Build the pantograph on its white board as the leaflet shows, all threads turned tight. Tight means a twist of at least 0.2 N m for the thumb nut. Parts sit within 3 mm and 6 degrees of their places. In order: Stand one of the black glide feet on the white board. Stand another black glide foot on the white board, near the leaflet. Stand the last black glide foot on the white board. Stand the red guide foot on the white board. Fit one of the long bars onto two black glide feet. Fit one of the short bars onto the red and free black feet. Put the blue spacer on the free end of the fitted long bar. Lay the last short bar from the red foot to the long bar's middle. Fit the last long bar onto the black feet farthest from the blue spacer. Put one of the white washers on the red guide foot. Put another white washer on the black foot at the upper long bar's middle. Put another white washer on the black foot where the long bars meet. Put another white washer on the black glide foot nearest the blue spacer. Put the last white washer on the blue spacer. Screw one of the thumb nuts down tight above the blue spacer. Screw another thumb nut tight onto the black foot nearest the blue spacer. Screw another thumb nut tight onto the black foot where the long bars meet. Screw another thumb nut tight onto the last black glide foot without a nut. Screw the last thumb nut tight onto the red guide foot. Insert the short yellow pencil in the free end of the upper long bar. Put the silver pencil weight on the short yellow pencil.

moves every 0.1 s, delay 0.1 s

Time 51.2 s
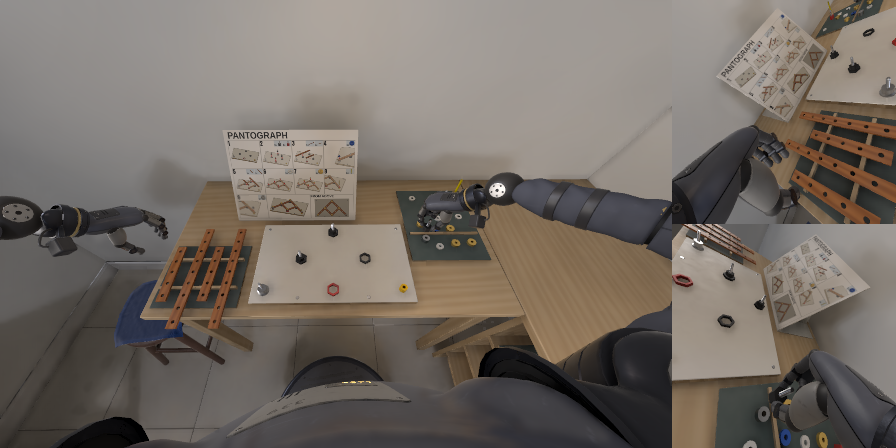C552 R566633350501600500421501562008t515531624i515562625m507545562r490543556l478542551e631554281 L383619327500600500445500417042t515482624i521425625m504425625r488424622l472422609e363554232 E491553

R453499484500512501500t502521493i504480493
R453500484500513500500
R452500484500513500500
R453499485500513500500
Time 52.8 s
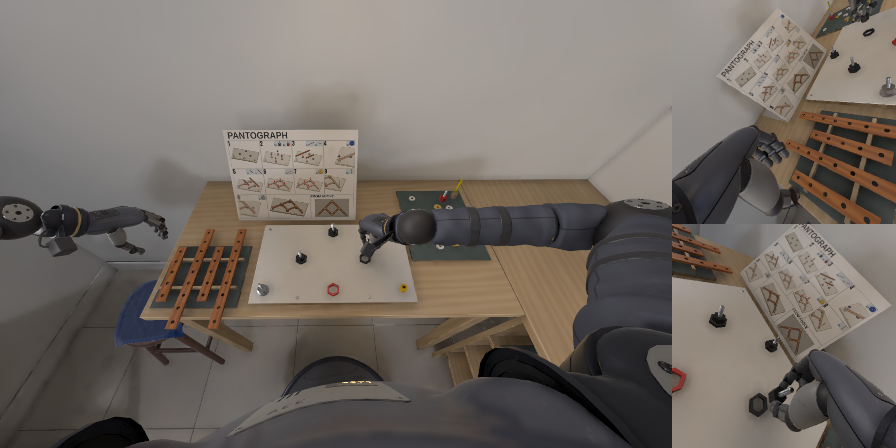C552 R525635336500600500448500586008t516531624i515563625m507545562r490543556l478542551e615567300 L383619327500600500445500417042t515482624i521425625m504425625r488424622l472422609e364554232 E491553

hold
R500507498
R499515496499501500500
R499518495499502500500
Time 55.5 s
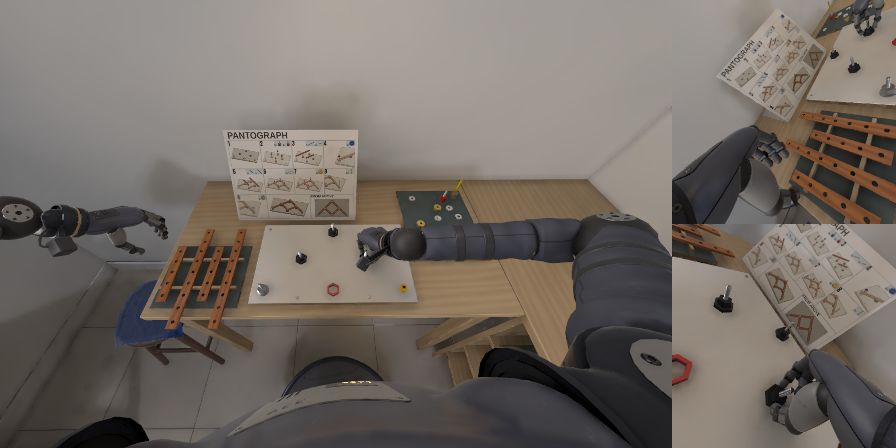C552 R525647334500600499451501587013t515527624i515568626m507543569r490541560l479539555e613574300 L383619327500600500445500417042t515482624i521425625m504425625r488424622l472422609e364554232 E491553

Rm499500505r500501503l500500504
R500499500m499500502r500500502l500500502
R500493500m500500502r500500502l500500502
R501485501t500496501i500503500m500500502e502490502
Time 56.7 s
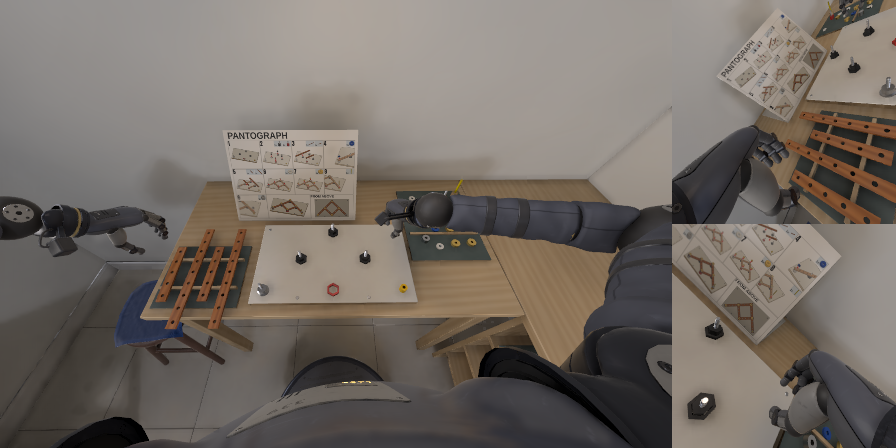C552 R547633353499600499488500599018t515523624i515570626m506543575r490540566l478540559e621564294 L383619327500600500445500417042t515482624i521425625m504425625r488424622l472422609e363554232 E491553

R536500529500518499500e502496499
R536500529500518499500e500494502
R536500530500518500500
R536500530501517500500
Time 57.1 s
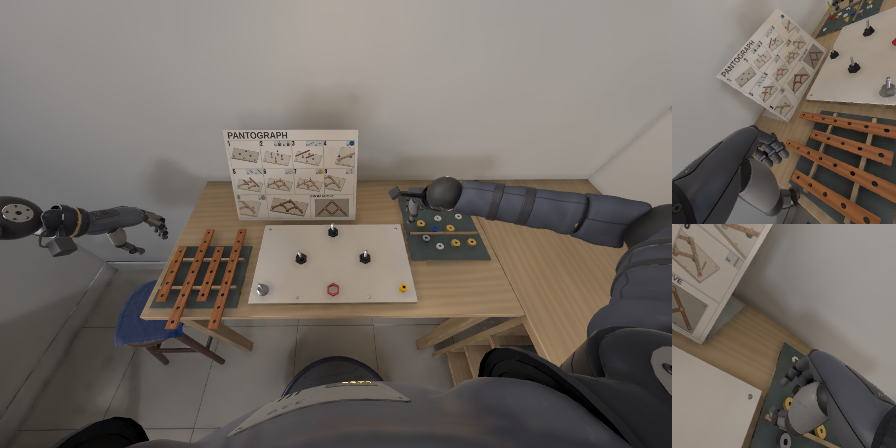C552 R563633366499600499515501599018t515523624i515570626m506543575r490540566l478540559e622562294 L383619327500600500445500417042t515482624i521425625m504425625r488424622l472422609e364554232 E491553

R536500529500517500500
R536500529500518499500
R535500530500518499500
R535500530501518500500
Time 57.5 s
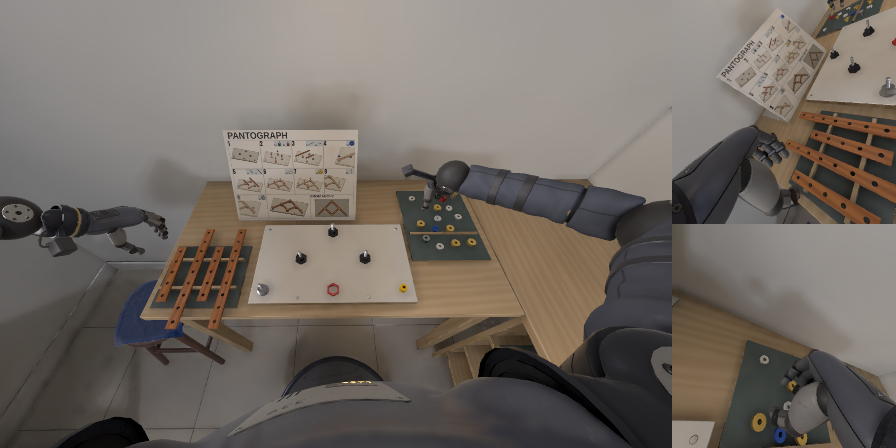C552 R579633380500600499542501591018t515523624i515570626m506543575r490540566l478540559e619563297 L383619327500600500445500417042t515482624i521425625m504425625r488424622l472422609e363554232 E491553

R536499530501518500500
R536500529500518499500e486501515
R535501529500517499500e483501517
R533503528501516499500e481502518
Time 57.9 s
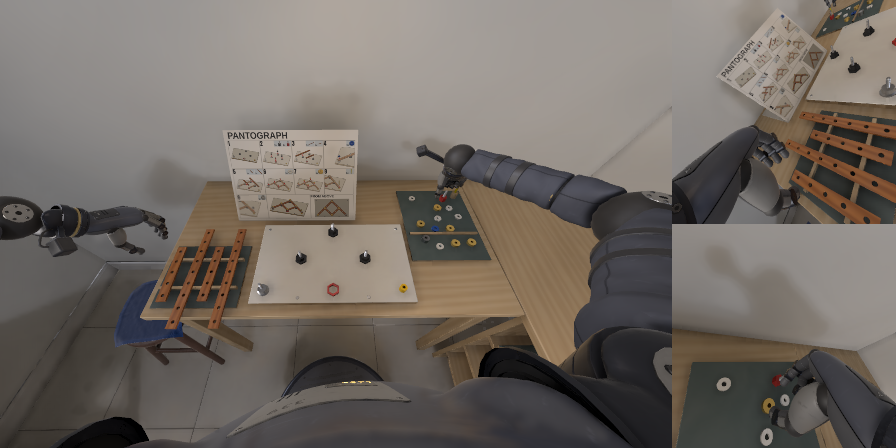C552 R595633393499600499565501576018t515523624i515571626m506543575r490540566l478540559e613564303 L383619327500600500445500417042t515482624i521425625m504425625r488424622l472422609e363554232 E491553

R525505521501513500500e483504515
R516507513500509500500
R508507506
R503505502501501499500
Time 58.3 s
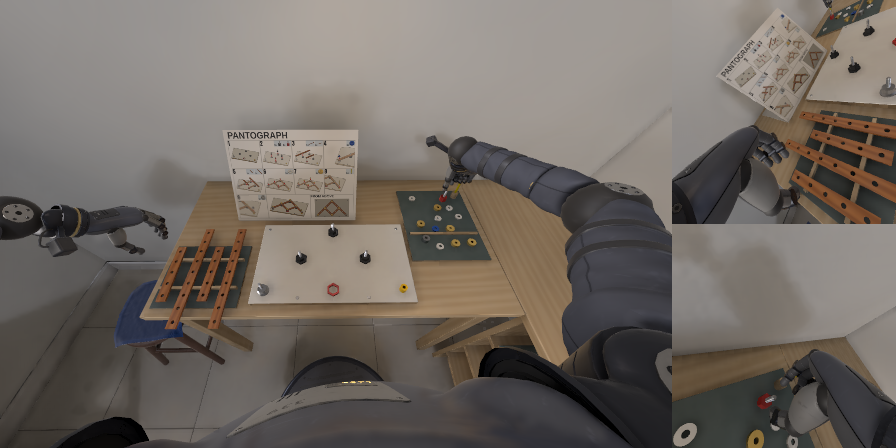C552 R603636399499600499575501566018t515523624i515571626m506543575r490540566l478540559e607566308 L383619327500600500445500417042t515482624i521425625m504425625r488424622l472422609e364554232 E491553

R501503500
R500502500
hold
hold
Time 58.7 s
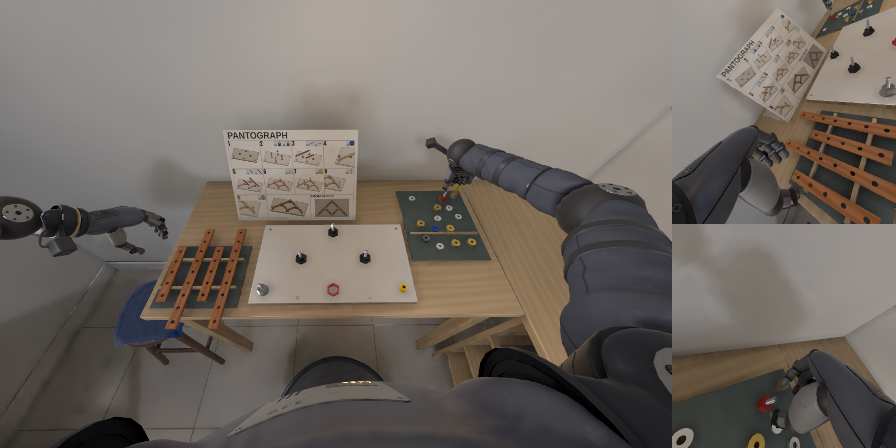C552 R603637400500600500575500566018t515523624i515571626m506543575r490540566l478540559e607566308 L383619327500600500445500417042t515482624i521425625m504425625r488424622l472422609e364554232 E491553

hold
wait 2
R500507499500501500500
R500515499500502500500
R500521499500502500500
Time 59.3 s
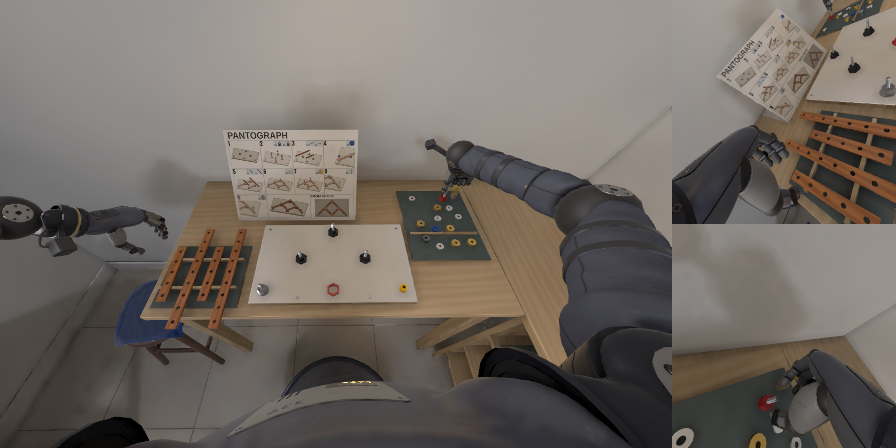C552 R603640399500600500576500565018t515523624i515571626m506543575r490540566l478540559e606568309 L383619327500600500445500417042t515482624i521425625m504425625r488424622l472422609e363554232 E491553

R501522499500502500500
R501517500
R500511500
R500506500
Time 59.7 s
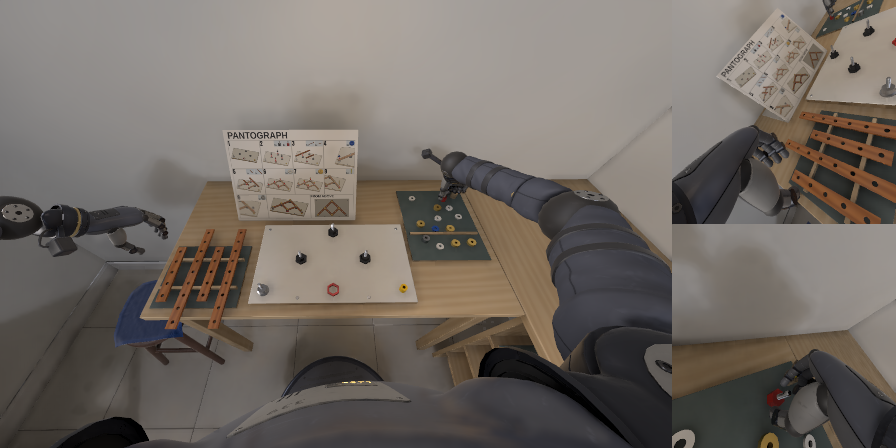C552 R603648399500600500577500564018t515523624i515571626m506543575r490540566l478540559e603572309 L383619327500600500445500417042t515482624i521425625m504425625r488424622l472422609e363554232 E491553

R500504500
R500502500
hold
Rt500504500i500494499
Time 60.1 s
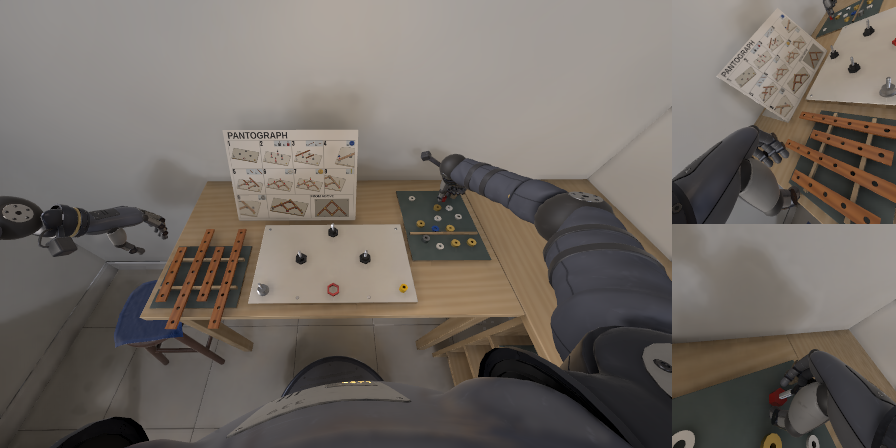C552 R603649399500600500577500564018t515523624i515571626m506543575r490540566l478540559e602572309 L383619327500600500445500417042t515482624i521425625m504425625r488424622l472422609e363554232 E491553

Rt500511500
Ri500494500
Rt500504500i500496500
Rt500499500i500499500
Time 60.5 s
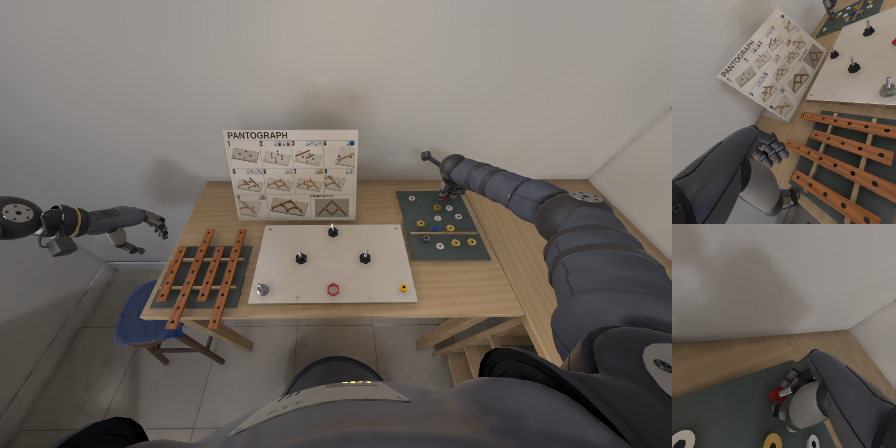C552 R603649399500600500577500564008t515531625i515566626m506543575r490540566l478540559e602572309 L383619327500600500445500417042t515482624i521425625m504425625r488424622l472422609e364554232 E491553

Rt501506498i501492498m500500498r500500499l501500499
Rt501516495i502485495m500500497r500500497l501500497
Rt502521493i503481493m500500497
Rt502519493m500500497r500500497
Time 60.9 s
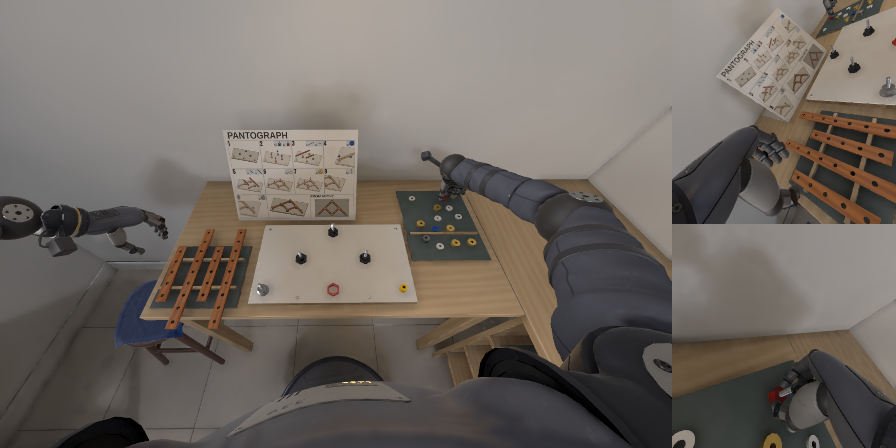C552 R603649399500600500577500564006t515532624i516563625m506543572r490540564l479540557e602572309 L383619327500600500445500417042t515482624i521425625m504425625r488424622l472422609e363554232 E491553

Rt501514496i502487496m500500497r500500497l500500498
Rt501508498i501492498m500500497l500500498
Rm500500497r500500497l500501498
Rm500500497r500500497l501501498
